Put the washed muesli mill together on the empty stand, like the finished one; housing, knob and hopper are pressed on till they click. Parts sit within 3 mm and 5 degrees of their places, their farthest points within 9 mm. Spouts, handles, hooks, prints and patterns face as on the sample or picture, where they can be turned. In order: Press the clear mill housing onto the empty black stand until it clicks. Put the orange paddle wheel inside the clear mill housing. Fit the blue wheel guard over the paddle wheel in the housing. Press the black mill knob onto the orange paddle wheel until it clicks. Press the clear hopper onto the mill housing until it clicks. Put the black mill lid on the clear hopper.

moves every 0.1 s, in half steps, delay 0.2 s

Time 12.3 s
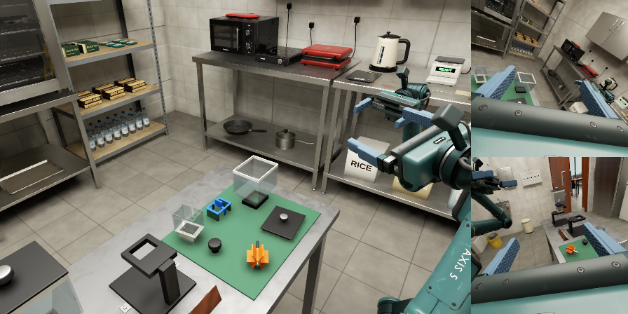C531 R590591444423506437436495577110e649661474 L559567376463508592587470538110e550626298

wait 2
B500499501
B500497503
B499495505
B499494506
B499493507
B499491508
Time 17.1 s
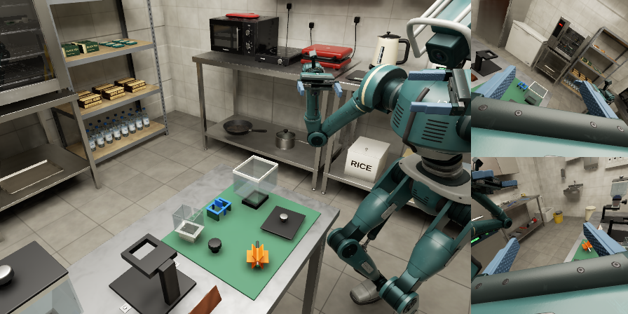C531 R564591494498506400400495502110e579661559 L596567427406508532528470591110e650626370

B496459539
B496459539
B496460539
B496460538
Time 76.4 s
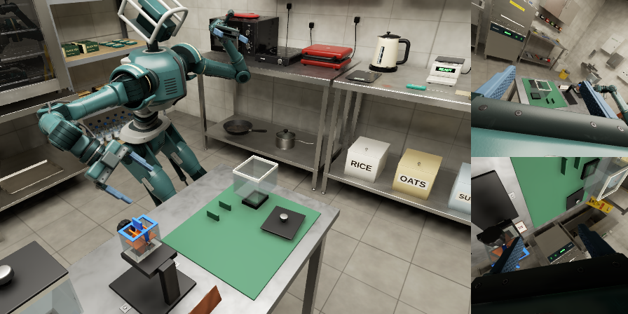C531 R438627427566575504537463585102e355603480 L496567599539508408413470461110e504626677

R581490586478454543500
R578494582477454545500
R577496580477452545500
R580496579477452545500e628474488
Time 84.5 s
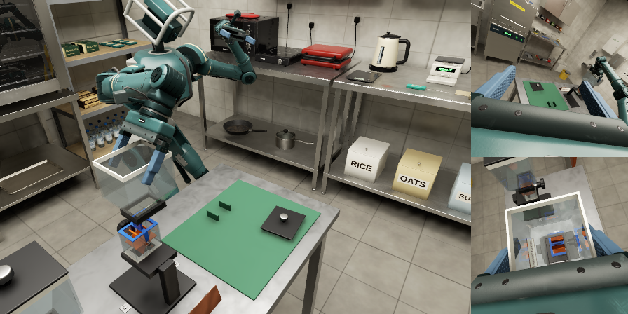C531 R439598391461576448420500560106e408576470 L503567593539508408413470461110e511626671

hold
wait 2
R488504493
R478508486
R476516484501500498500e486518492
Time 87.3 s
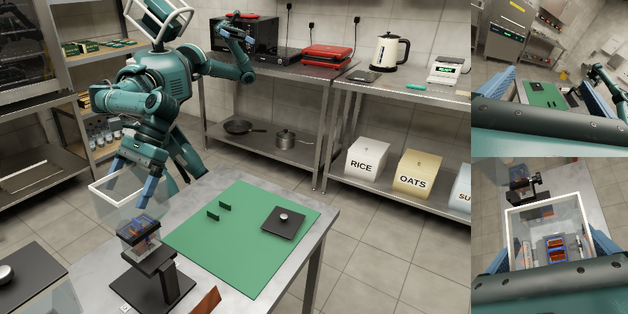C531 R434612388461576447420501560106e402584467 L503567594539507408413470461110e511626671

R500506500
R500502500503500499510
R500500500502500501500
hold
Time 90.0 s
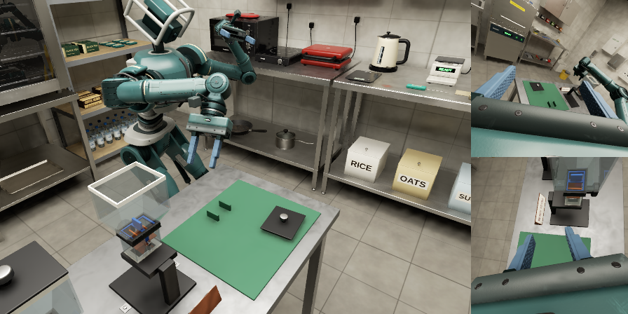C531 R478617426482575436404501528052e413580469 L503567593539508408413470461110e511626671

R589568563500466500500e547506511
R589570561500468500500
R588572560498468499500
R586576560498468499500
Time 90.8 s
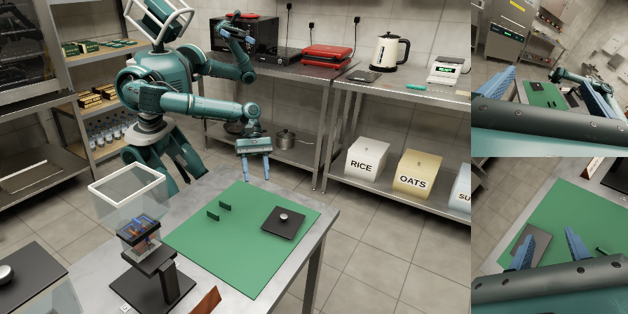C531 R517649453513574434402500480052e438589476 L503567593539508408413470461110e511626671

R558582526501482498500
R538564512501488498500
R520546500500492500500
R509522495
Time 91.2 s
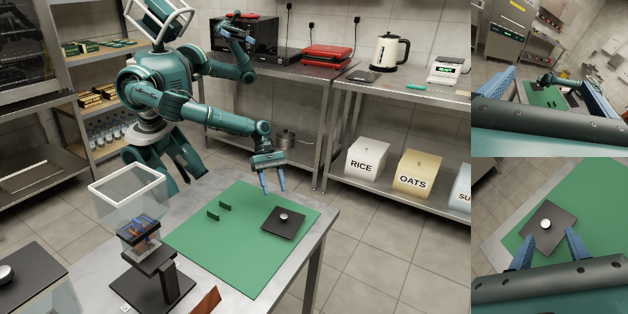C531 R530667460522574436406500467052e449597483 L503567593539508408413470461110e511626671

hold
hold
hold
hold
R505512483
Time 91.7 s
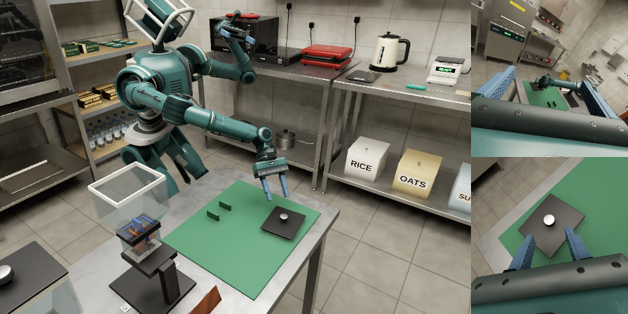C531 R531670459523574436406500465052e450599483 L503567593539508408413470461110e511626671

R511524468
R514538462
R514544460500500500486
R514546460
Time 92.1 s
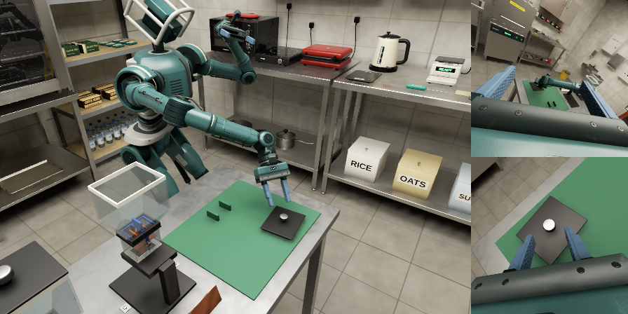C531 R533674453523574436406500466052e452603485 L503567593539508408413470461110e511626671

R513542464
R506524481
R502506494
hold
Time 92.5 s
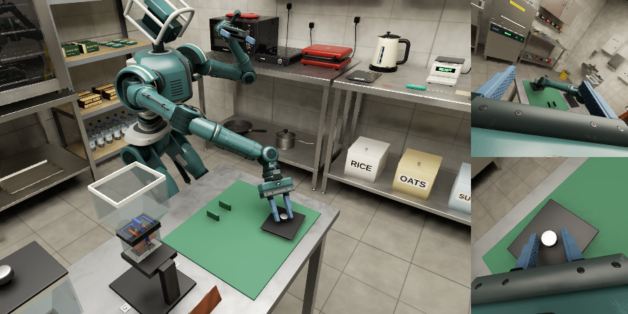C531 R535683446523574437406500466038e455611488 L503567593539508408413470461110e511626671

R500502500500500500482
hold
hold
hold
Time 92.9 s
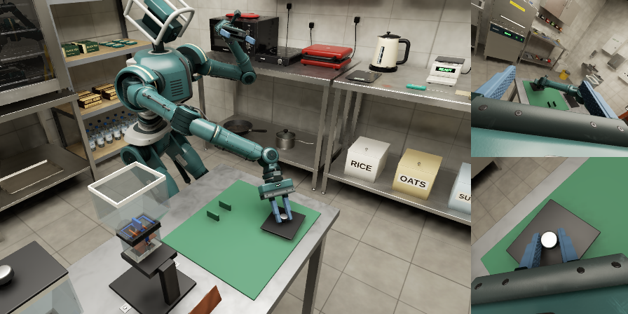C531 R535683446523574436406500466027e455611488 L503567593539508408413470461110e511626671

hold
R500500500500500500492
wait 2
R500484500
R500464500
R498430499
R494404498500502500500
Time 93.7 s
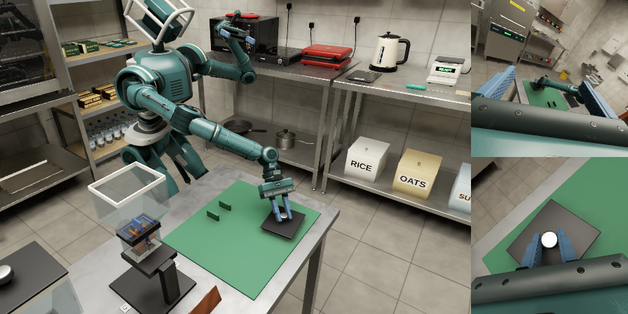C531 R535679446523574437406500466026e454609487 L503567593539508408413470461110e511626671

R489388495
R483382493e468430478
R474382489502502501500
R465384485502504501500
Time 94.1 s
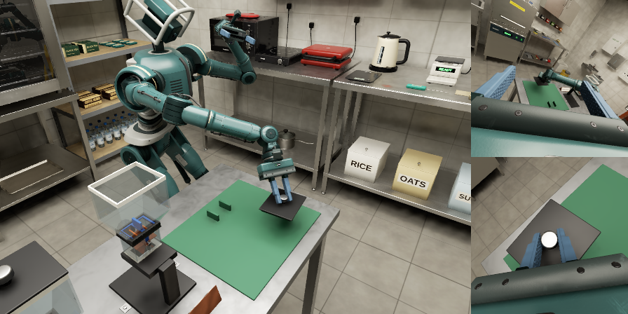C531 R533656445523574436406500466026e448595482 L503567593539508408413470461110e511626671

R456388482
R448394478500504500500
R438400476
R431404473499502502500
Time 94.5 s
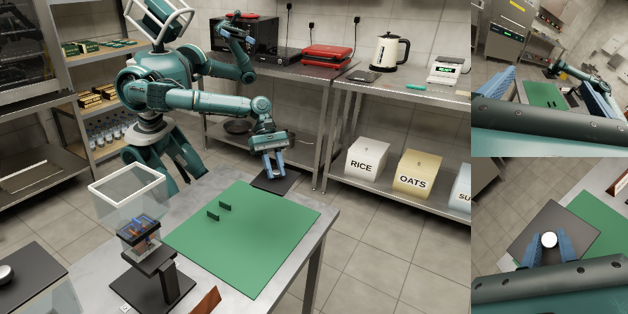C531 R522628441521574436405500469026e437584477 L503567593539508408413470461110e511626671

R424410468499504502500
R419416466e427474483
R412424466502504501500e424480484
R407430463502504501500e422492485
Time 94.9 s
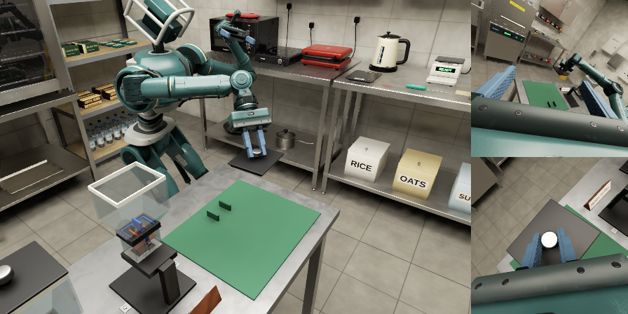C531 R507611435519574436404499470026e421577472 L503567593539508408413470461110e511626671

R403438462e422502485
R400444460500504500500
R396450459
R397456457499504502500
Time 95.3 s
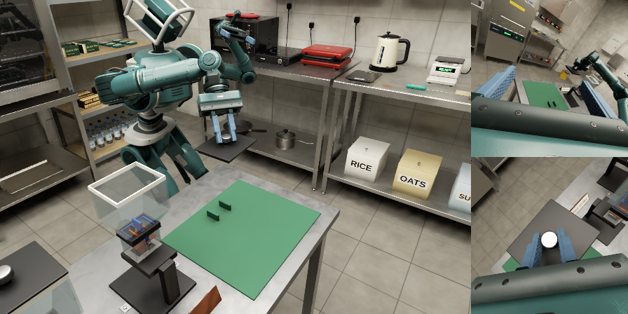C531 R485597427518575436404500473026e403577469 L503567593539508408413470461110e511626671

R394462458
R390468456502504501500
R388476456
R390482456
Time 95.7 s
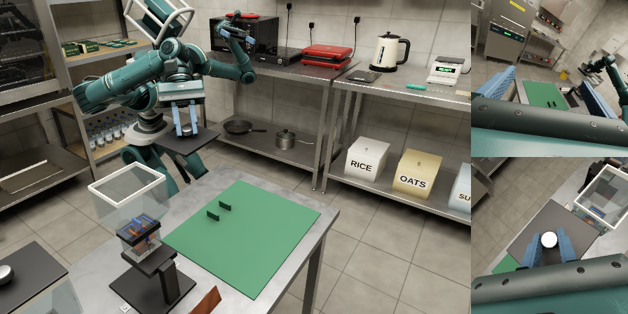C531 R461588417516575436403500475026e389584468 L503567593539508408413470461110e511626671

R400492460499502502500
R411500465
R433506474
R455510483500502500500
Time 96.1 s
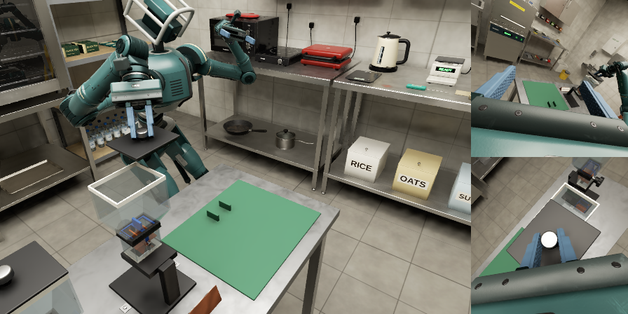C531 R437587408515575436403499476026e379594468 L503567593539508408413470461110e511626671

R478508491
hold
hold
hold
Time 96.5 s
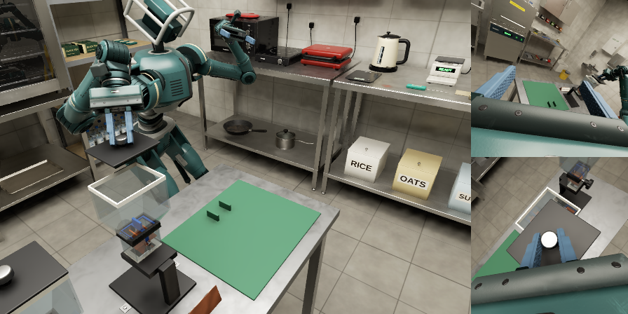C531 R433588406515575436403499477026e376598469 L503567593539508408413470461110e511626671

hold
hold
R502498501
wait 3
R503500488
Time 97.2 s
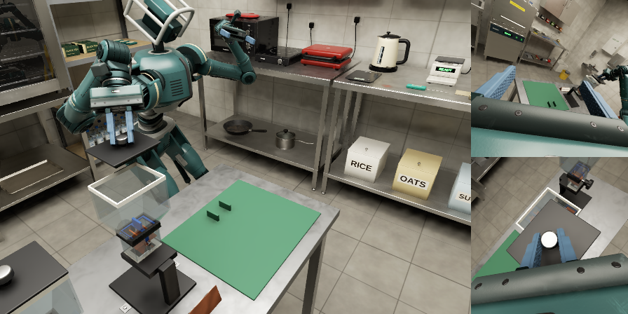C531 R433588406515575436403499477026e376597469 L503567593539508408413470461110e511626671

R509502473
R513506458498502499500
R516508446
R515510443
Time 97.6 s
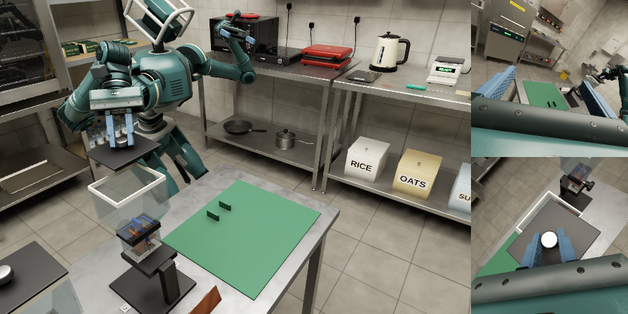C531 R435589401515575435403499477026e378595468 L503567593539508408413470461110e511626671

R514512450497500501500
R509514467
R504518484498500499500
R500522496
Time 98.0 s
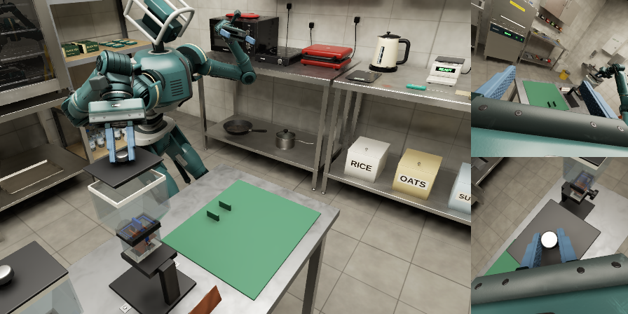C531 R437592390514574435403499478026e382591468 L503567593539508408413470461110e511626671

R500524500
R500528500
R500528500
R500516500
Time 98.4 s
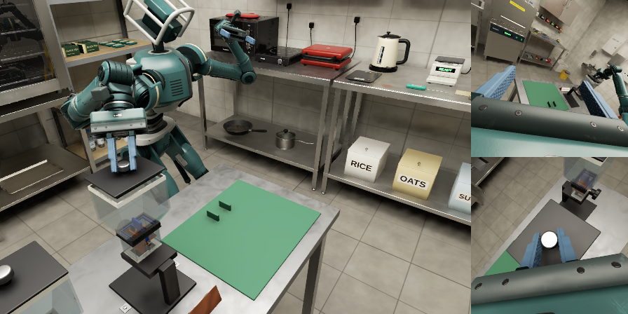C531 R438597389514574434403499478026e380594468 L503567593539508408413470461110e511626671

hold
R499500502
hold
R500500500500500500511
hold
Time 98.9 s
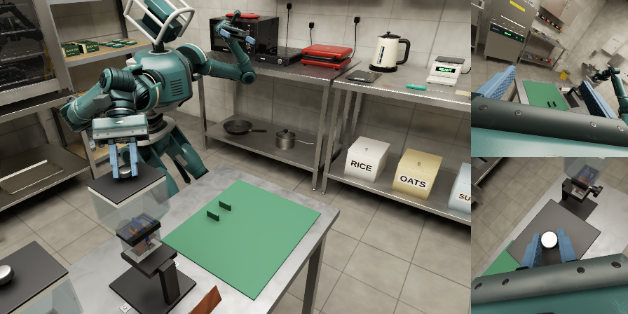C531 R438599389515574434403499478026e379596468 L503567593539508408413470461110e511626671

hold
hold
R499498502500500500540
R496486514500500500540
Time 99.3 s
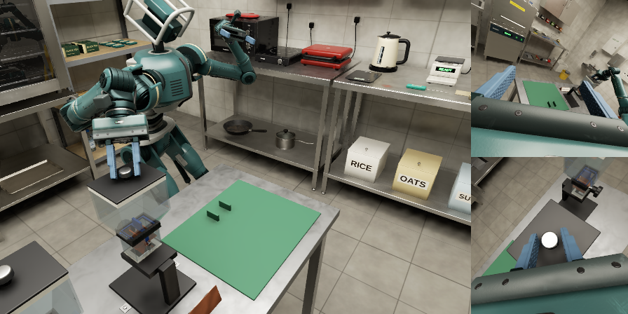C531 R438599389515574434403499478037e380595468 L503567593539508408413470461110e511626671

R493470527500500500540
R492454540500500500540
R490442550500500500540
R488436556502500501537
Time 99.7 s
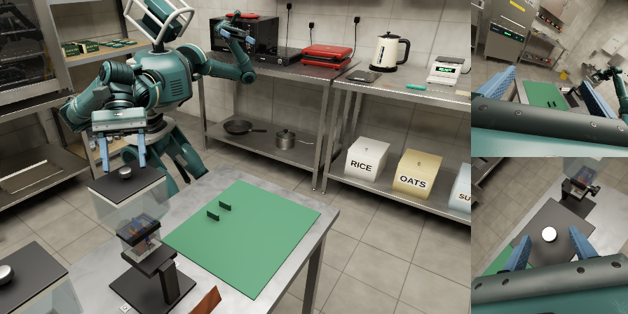C531 R436593395515574434403499478073e379595468 L503567593539508408413470461110e511626671

R487434557
R491444548
R492462534
R497480518
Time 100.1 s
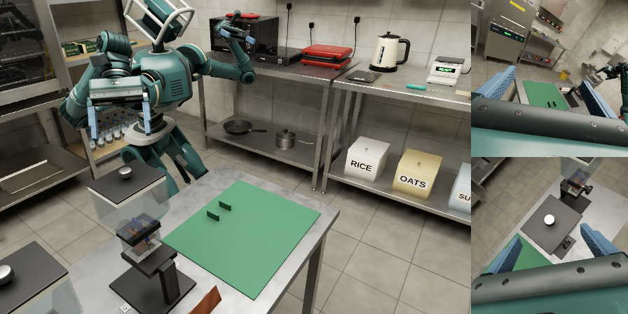C531 R434580407514574435403499477109e379592468 L503567593539508408413470461110e511626671

hold
R500500500
hold
hold
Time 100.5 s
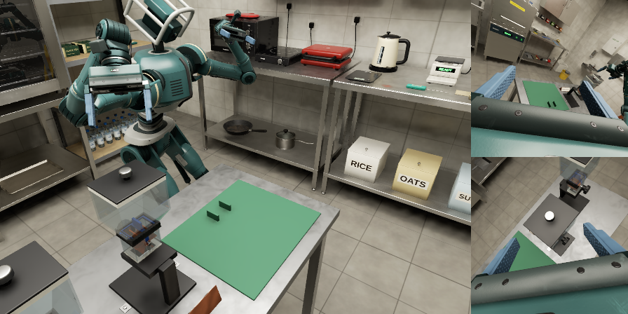C531 R433577409514574435403499478110e380591468 L503567593539508408413470461110e511626671

hold
hold
hold
hold
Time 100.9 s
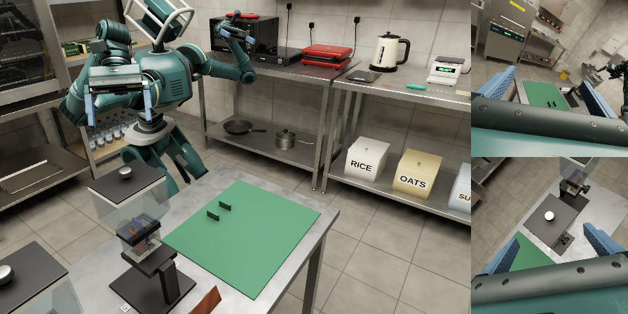C531 R433577409514574435403499478110e380591468 L503567593539508408413470461110e511626671

hold
hold
hold
hold
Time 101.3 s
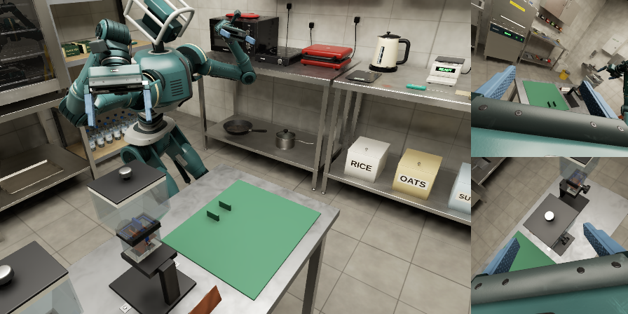C531 R433577409514574435403499478110e380591468 L503567593539508408413470461110e511626671

done
